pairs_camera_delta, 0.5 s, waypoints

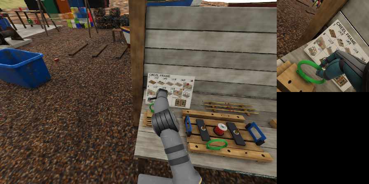R 151 87 915, 0 76 65, 14 -64 76, 1, tips 13 29 104, 15 48 106, 5 36 57. Base. Camera 815, 0 -76 -65

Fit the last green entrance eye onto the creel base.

position x=+1 y=-52 z=-46 rotation rx=+0.1 ry=+0.0 rz=+0.0 grip=-1 thumb thumb_x=+1 thumb_y=+11 thumb_z=-4 index index_x=+0 index_y=-13 index_z=-5 middle middle_x=+0 middle_y=+0 middle_z=-3 | base forward=+0 left=+0 turn_left=+0.0
